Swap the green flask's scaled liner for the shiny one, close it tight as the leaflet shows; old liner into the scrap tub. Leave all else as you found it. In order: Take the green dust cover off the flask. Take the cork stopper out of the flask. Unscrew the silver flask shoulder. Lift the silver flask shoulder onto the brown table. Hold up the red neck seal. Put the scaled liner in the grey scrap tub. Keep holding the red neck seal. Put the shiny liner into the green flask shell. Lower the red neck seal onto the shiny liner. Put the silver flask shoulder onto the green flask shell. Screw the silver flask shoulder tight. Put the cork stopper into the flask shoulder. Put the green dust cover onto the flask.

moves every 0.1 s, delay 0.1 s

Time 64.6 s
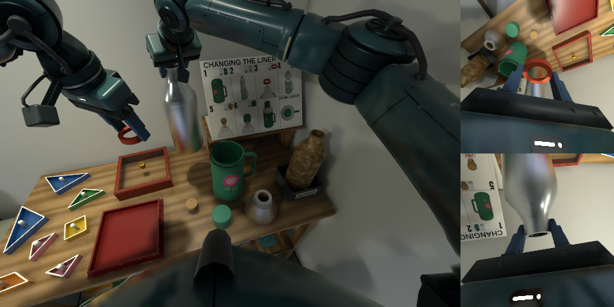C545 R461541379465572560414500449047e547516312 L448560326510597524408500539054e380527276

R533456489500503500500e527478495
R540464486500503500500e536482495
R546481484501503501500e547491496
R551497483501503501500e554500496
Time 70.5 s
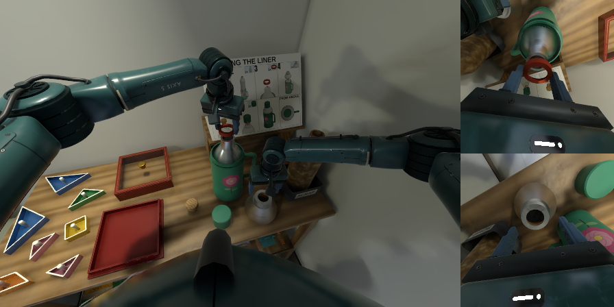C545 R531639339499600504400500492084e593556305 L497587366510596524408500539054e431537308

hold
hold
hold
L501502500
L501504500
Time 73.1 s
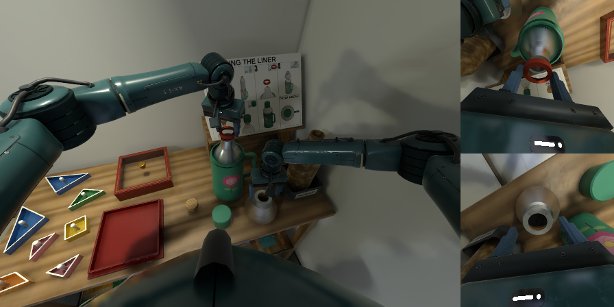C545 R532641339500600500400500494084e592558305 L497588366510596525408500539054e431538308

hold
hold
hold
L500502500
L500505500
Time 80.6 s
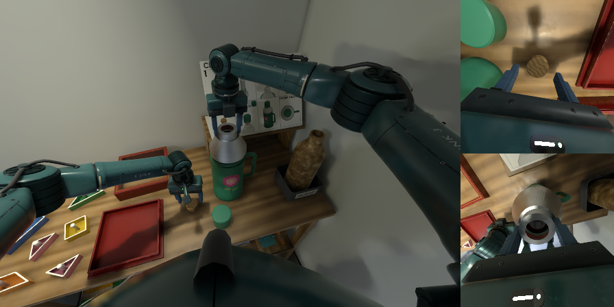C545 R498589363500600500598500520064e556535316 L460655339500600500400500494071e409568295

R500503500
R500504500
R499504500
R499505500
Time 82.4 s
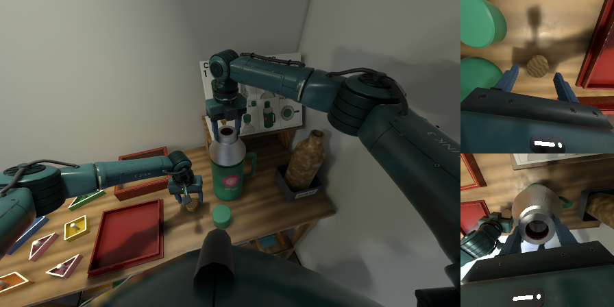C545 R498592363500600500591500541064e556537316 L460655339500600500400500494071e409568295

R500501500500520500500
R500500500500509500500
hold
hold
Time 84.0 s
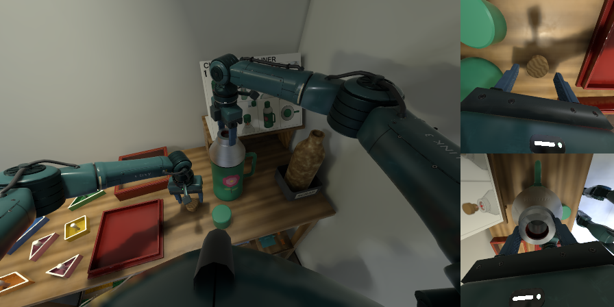C545 R498594364500600501528501404063e556538316 L461655339500600500400500494071e409568295

R501504499500558500500e500498500
R501504499500559499500
R501504499500559499500
R501504499500558499500
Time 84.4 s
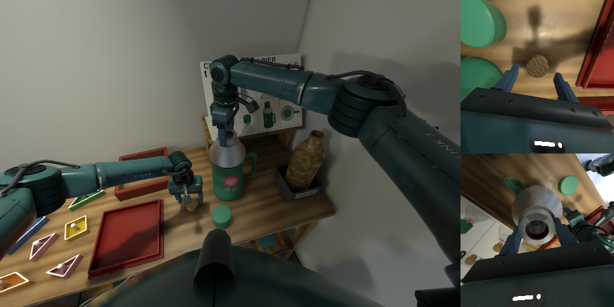C545 R498594364500600500457500410063e556538316 L460655339500600500400500494071e409569295

R501504499500558500500e500500500
R501504499500559500500
R500504499500559499500
R500504499500559499500
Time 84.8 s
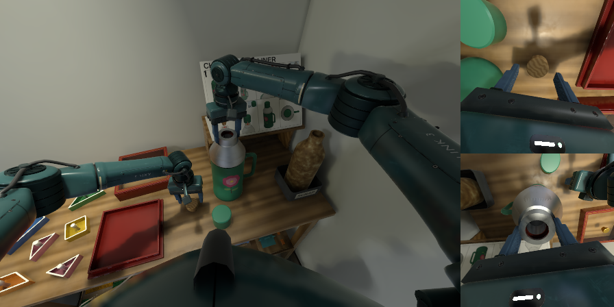C545 R498594364499600500405500470063e556538316 L461655339500600500400500494071e409568295

R500504499500558499500e500501500
R500504499500558499500e500497499
R500504499500558499500
R500503499500559499500
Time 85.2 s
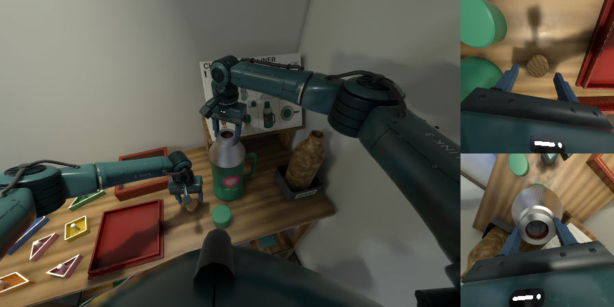C545 R498595364499600500414499550063e556538316 L460655339500600500400500494071e409568295

R500503498500559499500
R499503498500555500500
R499503499500535500500e499499500
R499503499500514500500
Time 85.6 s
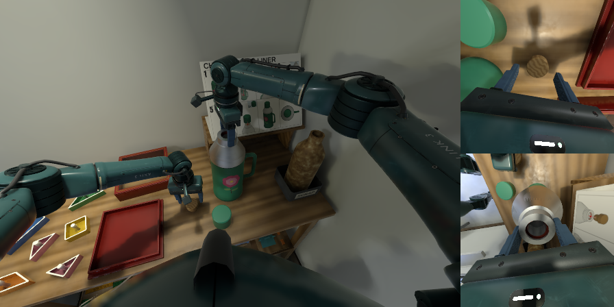C545 R498595364500600500475500597063e556538316 L460655339500600500400500494071e409568295

hold
hold
R499501499500500500529
R499500499
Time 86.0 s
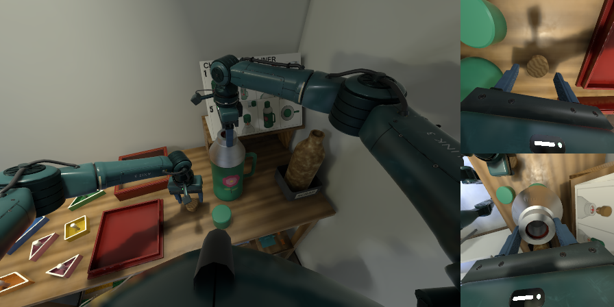C545 R498594364500600500480500598063e556537316 L460655339500600500400500494071e409568295

hold
R500499500500496500500
R501499500500478500500
R500500501500458500500
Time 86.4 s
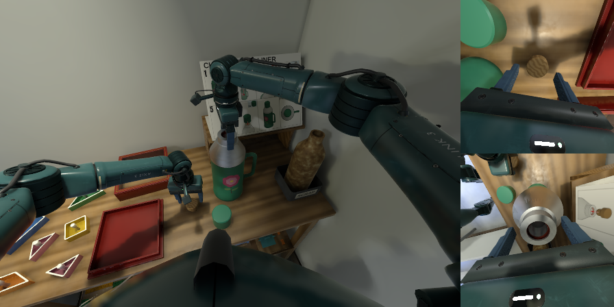C545 R498594363500600500475500597092e556537316 L460655339500600500400500494071e409568295

R500500500499448500500
R500500500499446500500e500499499
R500500500500445500500
R500500500500445500500
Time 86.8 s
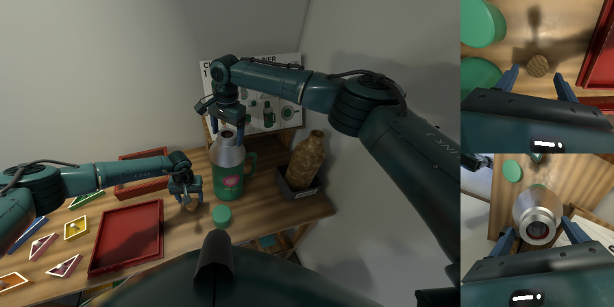C545 R498594363500600500417500555092e556537316 L460654339500600500400500494071e409568295

R500500500499445500500
R500500500499445500500e499500500
R500500500500445500500
R500500500500445500500
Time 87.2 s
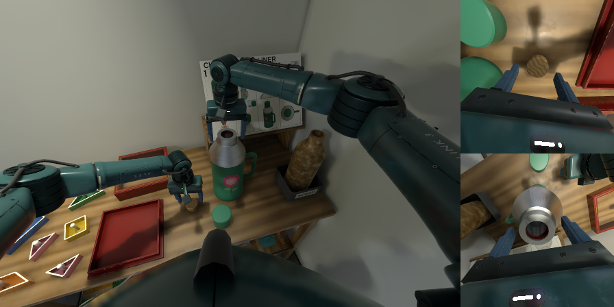C545 R498594363500600500402500479092e556538316 L460655339500600500400500494071e409569295

R500501500499445500500e499499499
R500500500499445500500
R500500500500446500500
R500500500500446500500
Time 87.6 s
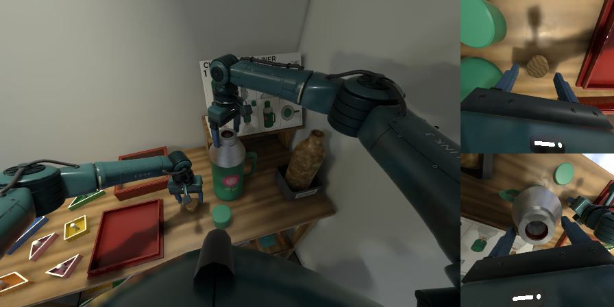C545 R498594363500600500445500416092e556538316 L461654339500600500400500494071e409568295

R500500500500445500500e500499499
R500500500500445500500
R500500500500445500500
R500500500499445500500
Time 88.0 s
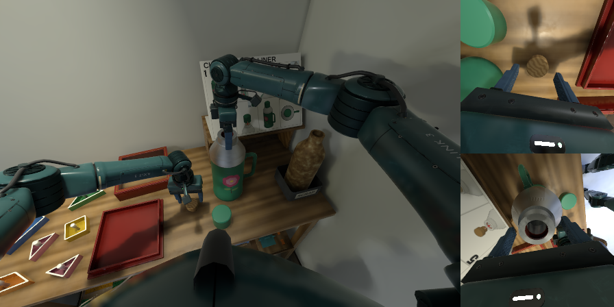C545 R498594363500600500520500402092e556538316 L460655339500600500400500494071e409568295

R500500500499445500500e498497500
R500500500500445500500
R500500500500445500500
R500501500499445500500
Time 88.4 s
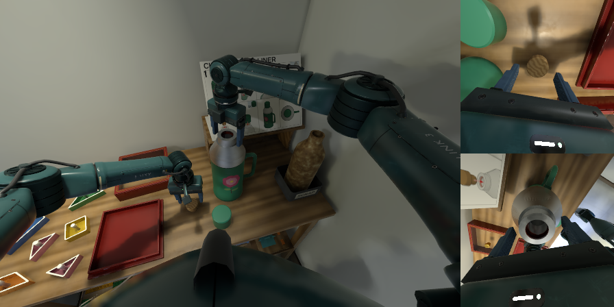C545 R498594363500600500584500446092e556538316 L461655339500600500400500494071e409568295

R500500500499446500500
R500500500500449501500e501497500
R500500500500467501500
R500499500500487500500
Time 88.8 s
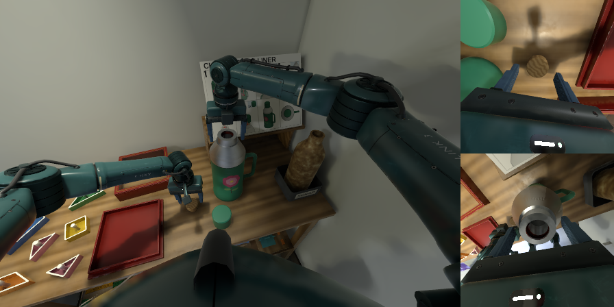C545 R498595363500600500599500516092e556539316 L461655339500600500400500494071e409569295

R500500500
hold
R500500500500500500460
R501501501500500500460
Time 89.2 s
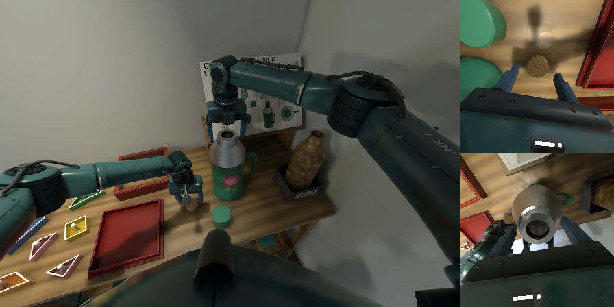C545 R498594363500600500598500521092e556538316 L460655339500600500400500494071e409569295

R501502501500500500460
hold
hold
hold
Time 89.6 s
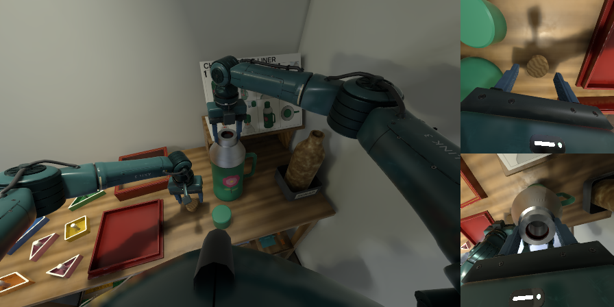C545 R498595364500600500598500521064e556538316 L461655339500600500400500494071e409569295

R500500500500504500500
R500503500500520500500
R500506500501537500500
R500508500501546500500
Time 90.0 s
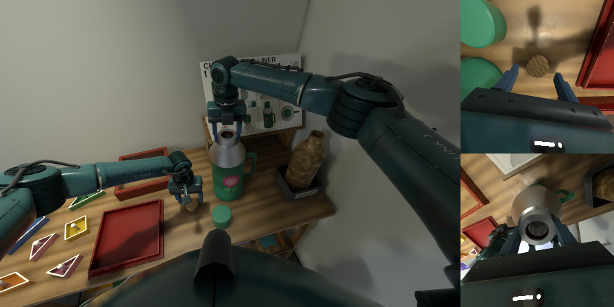C545 R498595364500600500600500503063e556539316 L460655339500600500400500494071e409569295

R500509500500548500500
R500508500500548500500
R500508500500549500500
R501508500500549500500
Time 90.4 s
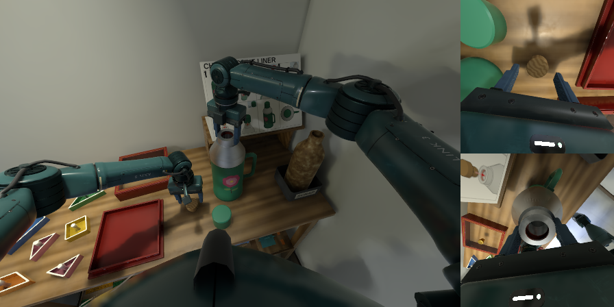C545 R498595364500600500574500432063e556540316 L460655340500600500400500494071e409569295

R501508500500549500500
R500508500500548500500
R500508500500548500500
R500508500500549500500
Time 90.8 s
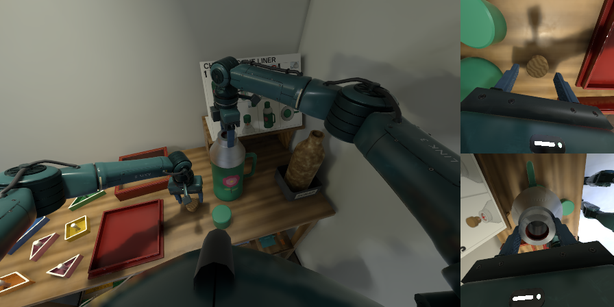C545 R498595364500600500522500403063e556541316 L460655339500600500400500494071e409569295

R500508500500549500500
R501508500500549500500
R501508500500549500500
R500508500501549499500
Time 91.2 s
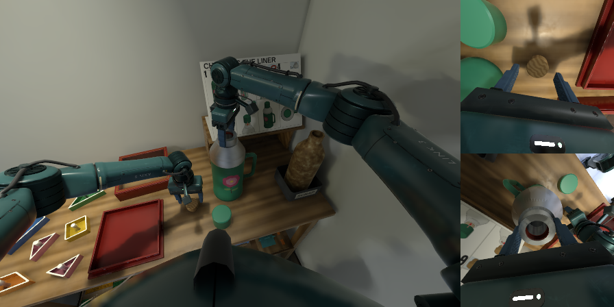C545 R498595364500600500455500411063e555542316 L461655339500600500400500494071e409569295

R500508500501548499500
R500508500500548499500
R500508500500548499500
R500508500500549499500
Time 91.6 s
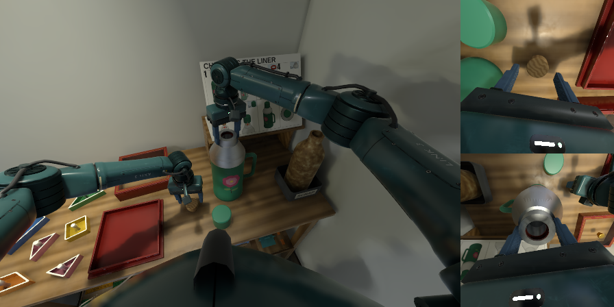C545 R498596364499600500405499468063e555544316 L460655340500600500400500494071e409569295

R500508500500549499500
R500508500500549499500
R500508500500548499500
R500508500500548499500
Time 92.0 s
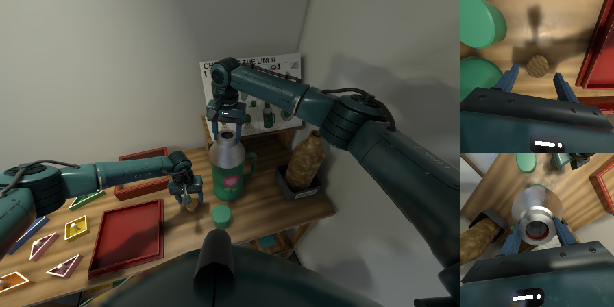C545 R498596364499600500404499528063e555546316 L460655340500600500400500494071e409569295

R500508500500548499500
R500508500500545499500
R500508500500540499500
R500508500500532499500
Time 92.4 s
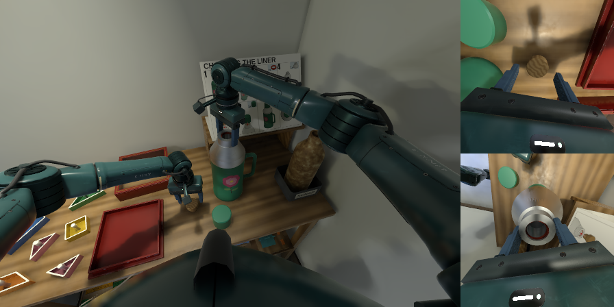C545 R498596364499600500446499584063e555548316 L460655340500600500400500494071e409569295

R500509500500525499500
R500509500500521499500
R500508500500521499500
R500508500500521499500
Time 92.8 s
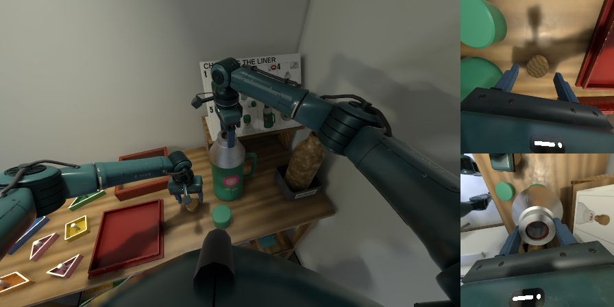C545 R498596364499600500472500596063e555549316 L460655340500600500400500494071e409569295

R500508500500520499500
R500508500500516499500
R500500501500495500500
hold
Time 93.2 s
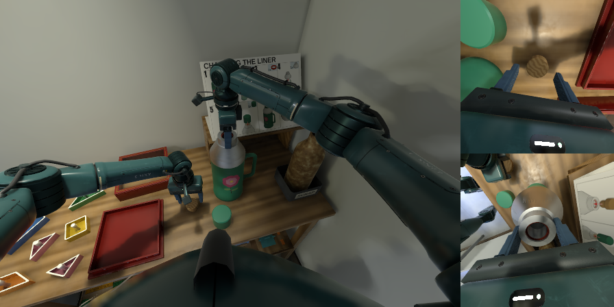C545 R498596364500600501492499600064e554550315 L460655339500600500400500494071e409569295

hold
hold
hold
R499499500500500501517 L500507500500500500497
L500515500
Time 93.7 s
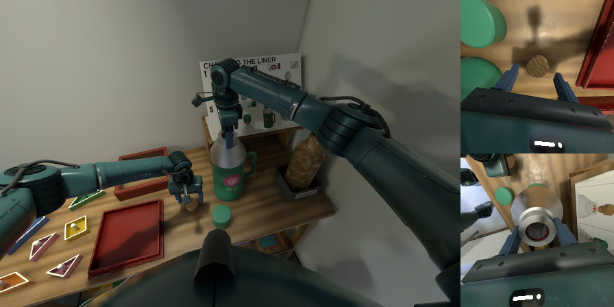C545 R498596364500600501483499599064e555550315 L460655339500600500400500494071e409568295

L500519499
L501517500
L500511500
hold
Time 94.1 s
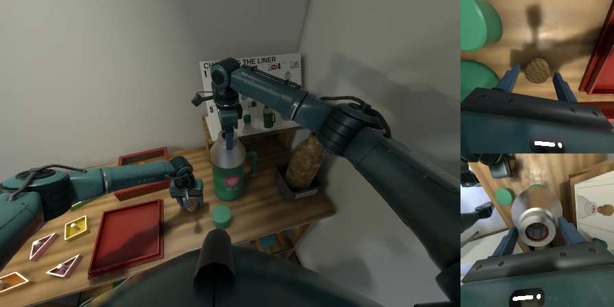C545 R498596364499600501483499599081e555550315 L461661339500600500400500494068e412572294

R500500500
hold
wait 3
L500501501
hold
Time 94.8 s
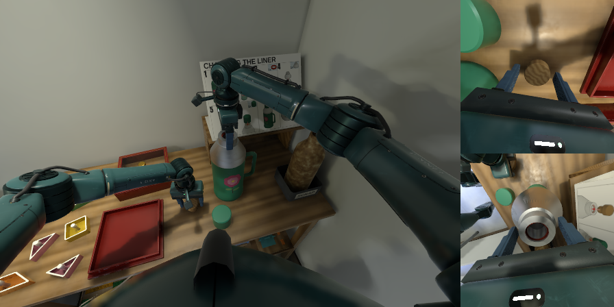C545 R498596364499600501483499599081e555550315 L460662339500600500400500494068e412572294

hold
hold
L501500500500500500467
hold
L500500500
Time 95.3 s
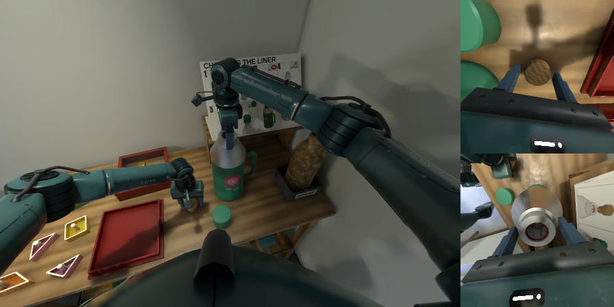C545 R498596364499600501483499599081e555550315 L461663339500600500400500494056e412572294

hold
hold
hold
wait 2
R500487500500500500513 L500489500
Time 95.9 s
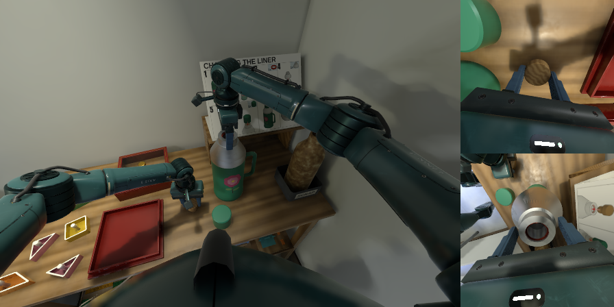C545 R498596364499600501483499599081e555550315 L461663339500600500400500494047e412572294

R501473499500496500500 L500475499
R503458497500480500500 L499460500
R507454493500464500500 L499451500
R513461486499458500500e518480501 L499446500
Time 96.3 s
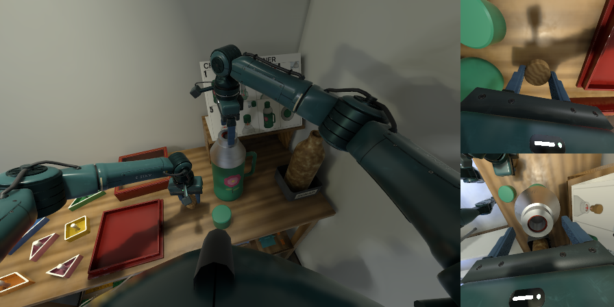C545 R499586363499600501472499596094e555545316 L461654339501600501400501494047e409568295

R519477478499460500500e532485499 L500445500
R520501470499459500500e538497497 L500447506
R517523465500456500500e538510495 L501449513
R510539465499452500500e530520494 L503451520
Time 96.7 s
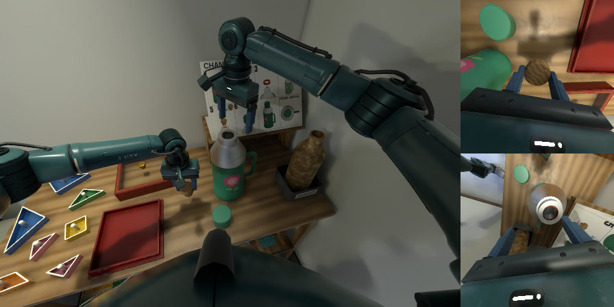C545 R505576355499600501423499564094e567539315 L460631340501600501400501494047e403557296

R503546468499453500500 L506452524
R496550471499462500500 L508453527
R492552474499474500500 L510453527
R489551478499487500500 L514454526
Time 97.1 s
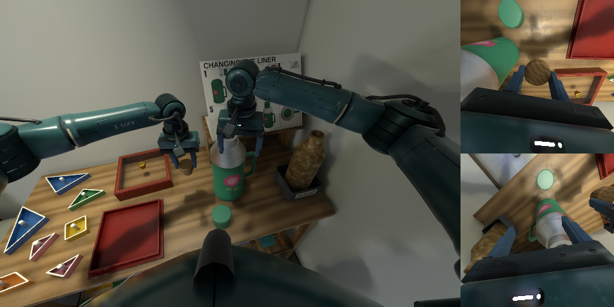C545 R506596340499600500400499501094e576551313 L463608351501600500400501494047e409546301

R487551480500495500500 L517454525500501501500
R485551482 L520455524
R484552484 L524456521
R483552487 L529458518
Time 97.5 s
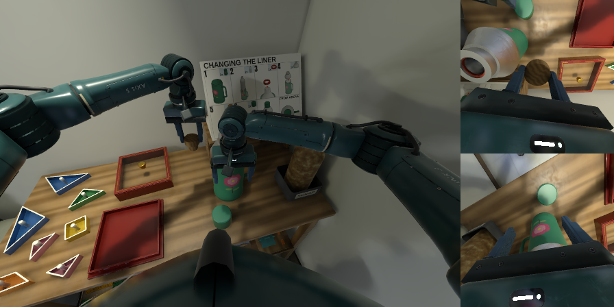C545 R502615333500600500400500493094e573560311 L469591360500600500400500495047e419539305

R483552488 L534460514
R484552490 L539466509
R486550492 L543474504
R490540495 L540492499
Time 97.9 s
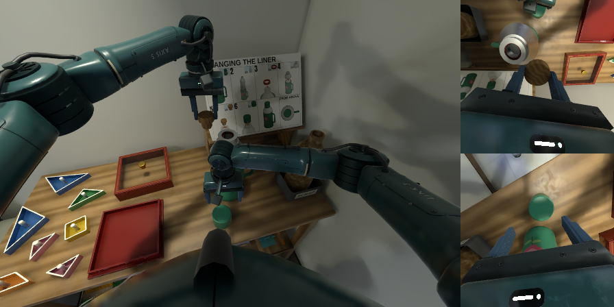C545 R495637328500600500400500494094e566571308 L483575366500600500400500494047e437530308

R495529498 L533509496
R498515500 L520521496
L510522498
R500500500 L503514500
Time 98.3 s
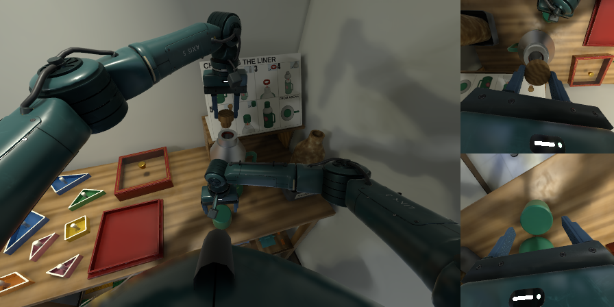C545 R492650327500600500400500494094e561578305 L496576366500600500400500494047e449530308

L501506500
hold
hold
hold
